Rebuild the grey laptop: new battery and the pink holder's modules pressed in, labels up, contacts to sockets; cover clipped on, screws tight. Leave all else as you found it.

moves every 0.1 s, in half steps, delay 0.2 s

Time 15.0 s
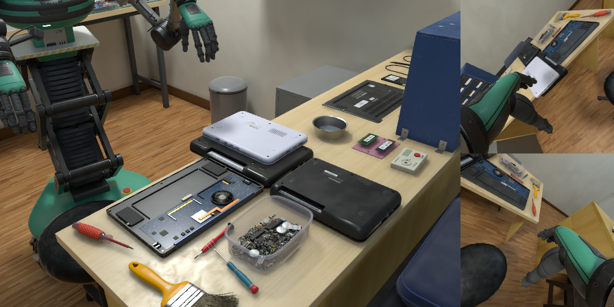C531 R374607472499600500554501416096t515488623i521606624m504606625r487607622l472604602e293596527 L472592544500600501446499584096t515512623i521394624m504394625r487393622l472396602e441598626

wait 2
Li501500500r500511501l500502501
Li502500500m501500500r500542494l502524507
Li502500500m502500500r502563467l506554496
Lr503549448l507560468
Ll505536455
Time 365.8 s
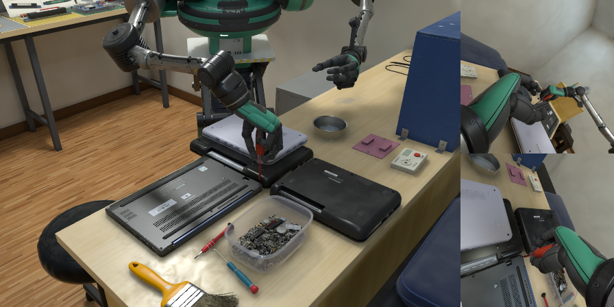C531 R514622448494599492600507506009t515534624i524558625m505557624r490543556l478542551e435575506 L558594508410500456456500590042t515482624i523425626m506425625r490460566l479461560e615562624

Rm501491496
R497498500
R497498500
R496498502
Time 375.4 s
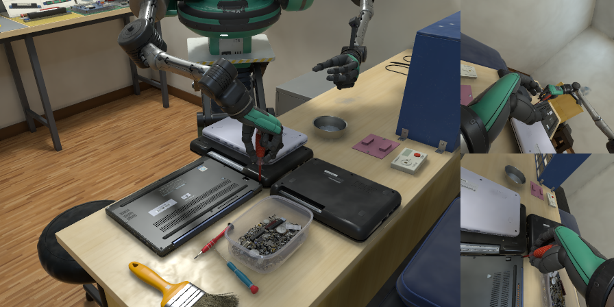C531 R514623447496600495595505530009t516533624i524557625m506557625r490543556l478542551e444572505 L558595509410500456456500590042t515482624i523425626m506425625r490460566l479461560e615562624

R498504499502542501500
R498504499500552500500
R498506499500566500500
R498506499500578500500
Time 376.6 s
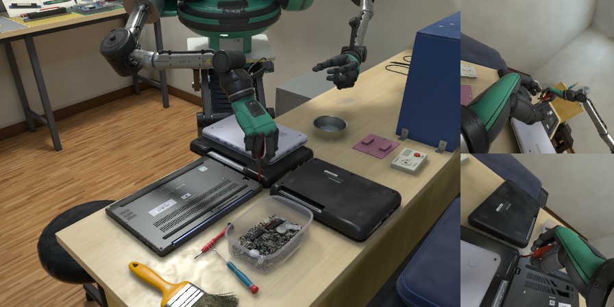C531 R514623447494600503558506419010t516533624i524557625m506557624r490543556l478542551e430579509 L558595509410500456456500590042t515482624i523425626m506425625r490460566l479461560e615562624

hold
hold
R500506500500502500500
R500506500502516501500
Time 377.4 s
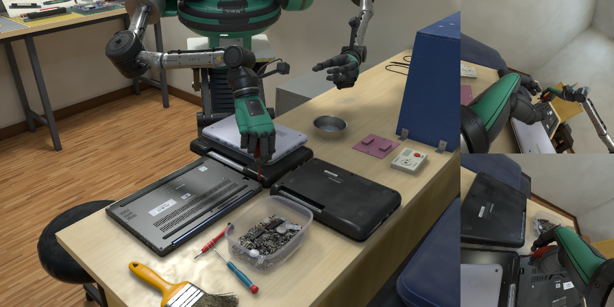C531 R514623447494600505531506405010t516533624i524557625m506557624r490543556l478542551e433581509 L558594509410500456456500590042t515482624i523425626m506425625r490460566l479461560e615562624

R500506503502600501500i498494499
R500506503502604501500
R500506503502600501500
R500506503502584501500
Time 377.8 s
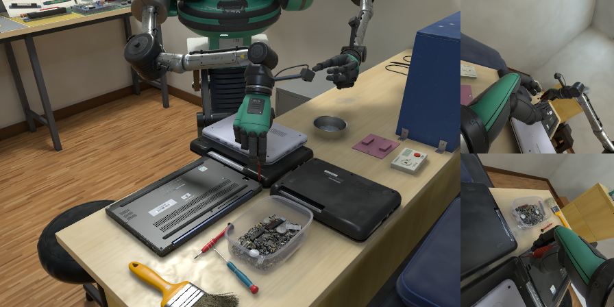C531 R514623448499600507468506405010t516533624i524557625m506558624r490543556l478542551e445582509 L558594509410500456456500590042t515482624i523425626m506425625r490460566l479461560e615562624

R502506504502566501500
R500506503500540500500
hold
hold
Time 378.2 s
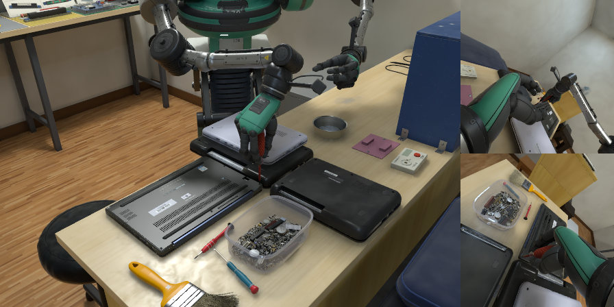C531 R514623448502600507423506436010t515533624i524557626m506558624r490543556l478542551e462580510 L558594509410500456456500590042t515482624i523425626m506425625r490460566l479461560e615562624

R502496501e499492494
R502486501502492501500e489486488
R501486498502456501500e453494485
R500492497500416500500e418506487
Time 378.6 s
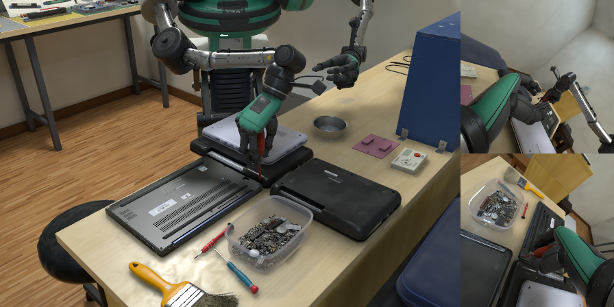C531 R514622448502600507422506438010t515533624i523557626m506558625r490543556l478542551e464579510 L558595509410500456456500590042t515482624i523425626m506425625r490460566l479461560e615562624

R497498500500396500500e401510492
R499500502501392498500
R502500501501390498500
R502498501500390500500
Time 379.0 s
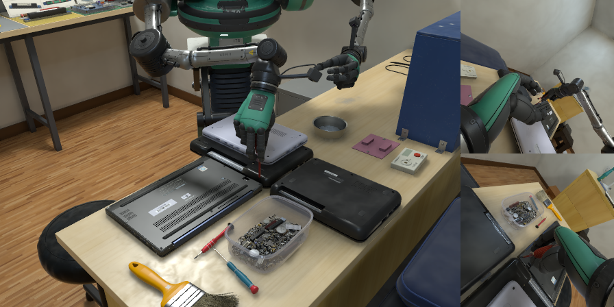C531 R514621448497600507469506405010t515533624i523557626m506558625r490543556l478542551e450579508 L558594509410500456456500590042t515482624i523425626m506425625r490460566l479461560e615562624

R502498501500390500500
R502498501501390498500
R500498500500390497500
R500496500500390497500
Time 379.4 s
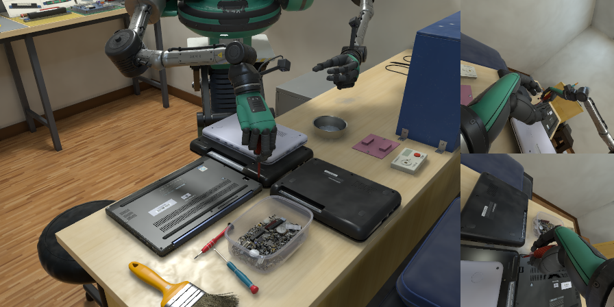C531 R514621448492600504546508412010t515533624i523557626m506558625r490543556l478542551e434579509 L558594508410500456456500590042t515482624i523425626m506425625r490460566l479461560e615562624

R500496500500390497500
R501498498500390497500
R501500498501390496500
R503498500501398496500
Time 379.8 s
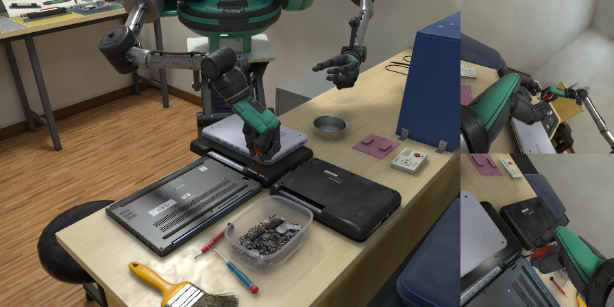C531 R514621448491600498596508471010t515533624i523557626m506558625r490543556l478542551e430577508 L558594508410500456456500590042t515482624i523425626m506425625r490460566l479461560e615562624

R502496501500436497500e548472485
R502498501500474500500
hold
hold
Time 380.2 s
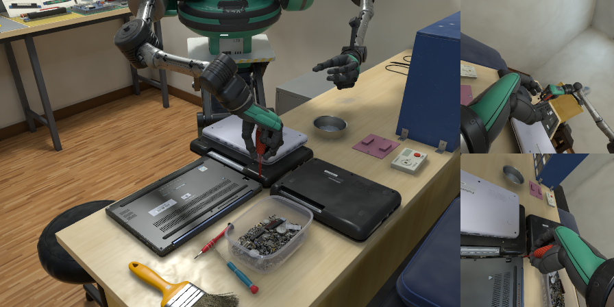C531 R514621448495600494595506529010t515533624i523557626m506558625r490543556l478542551e442572505 L558595508410500456456500590042t515482624i523425626m506425625r490460566l479461560e615562624

R501502498
R503504497
R504504498
R502504501
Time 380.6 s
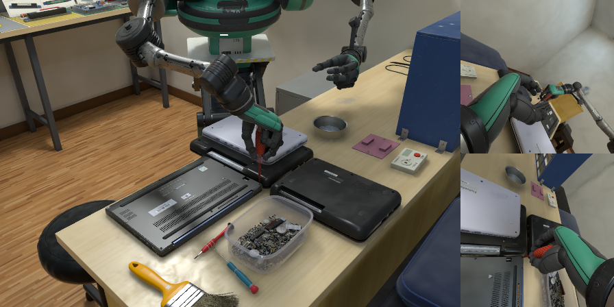C531 R514621448495600494595506530010t515533624i523557626m506558625r490543556l478542551e443571504 L558595508410500456456500590042t515482624i523425626m506425625r490460566l479461560e615562624

R500504500
hold
hold
hold
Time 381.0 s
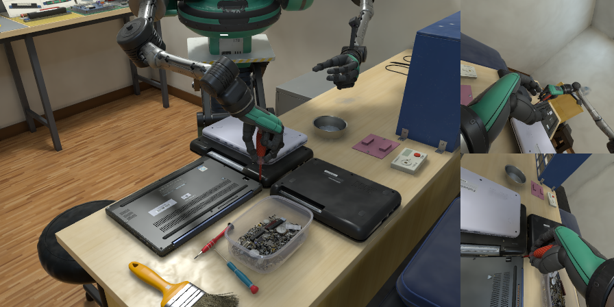C531 R515622448495600494595506530010t515533624i523557626m506558625r490543556l478542551e443572505 L558594508410500456456500590042t515482624i523425626m506425625r490460566l479461560e615562624

R497498500
R497500500
R497500500
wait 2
R500500500500508500500
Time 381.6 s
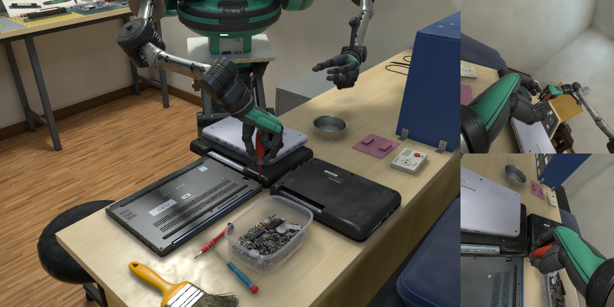C531 R514622448495600494595506530010t515533624i523557626m506558625r490543556l478542551e443572505 L558595508410500456456500590042t515482624i523425626m506425625r490460566l479461560e615562624

R500504500500520500500
R500506500500534500500t501516495i499493497
R500508500500548500500
R500508500500560500500
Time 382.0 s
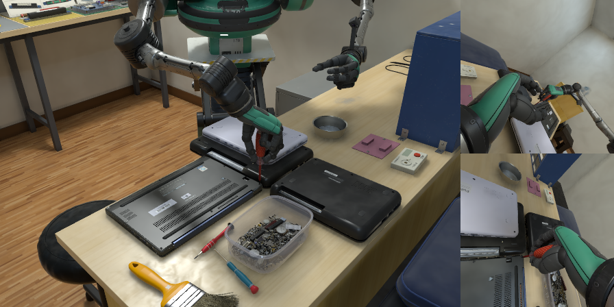C531 R515623448495600495598506520010t515533624i523557626m506558624r490543556l478542551e441572505 L558594509410500456456500590042t515482624i523425626m506425625r490460566l479461560e615562624

R498506499500572500500
R498508499500580500500
R499508502502584501500
R499508502502584501500
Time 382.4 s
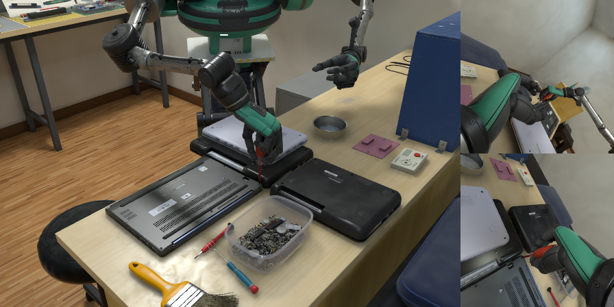C531 R515623447493600497597506475010t515533624i524557625m507557624r490543556l478542551e433576507 L558595509410500456456500590042t515482624i523425626m506425625r490460566l479461560e615562624

R499508502500582500500
R499506502500572500500
R499506502500560500500
R499508502502542501500
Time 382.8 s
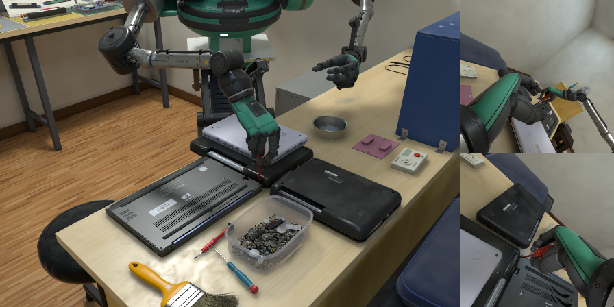C531 R514623447493600502566506425010t515533624i524557625m507557624r490543556l478542551e429578509 L558594509410500456456500590042t515482624i523425626m506425625r490460566l479461560e615562624

hold
hold
hold
hold
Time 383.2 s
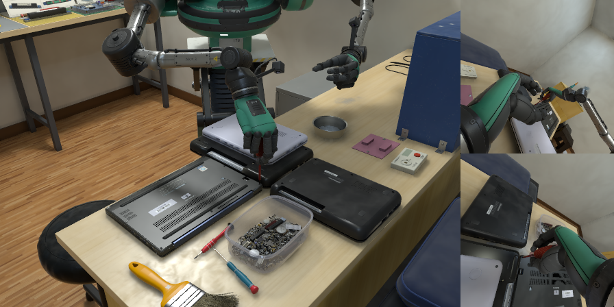C531 R514623448493600503546506412010t515533624i524557625m507557624r490543556l478542551e432579509 L558594509410500456456500590042t515482624i523425626m506425625r490460566l479461560e615562624

R499506502502504501500
R499508502502520501500
R497508500500536500500
R497506500502554501500
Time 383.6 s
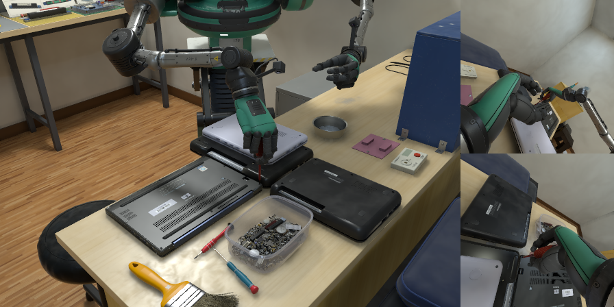C531 R514623448493600504544506410010t515533624i524557625m507557624r490543556l478542551e432579509 L558594509410500456456500590042t515482624i523425626m506425625r490460566l479461560e615562624

R500506500502570501500
R500508500502588501500t502517495i498494498m499492497
R500508500502600501500
R499506502500604503500
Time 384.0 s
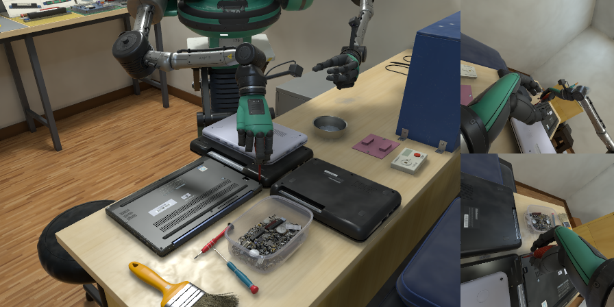C531 R514623448496600506503506400010t515533624i524557625m507557624r490543556l478542551e438580509 L558594509410500456456500590042t515482624i523425626m506425625r490460566l479461560e615562624

R499506502500600503500
R499506502499584502500
R499506502499564502500
R499506502502536501500
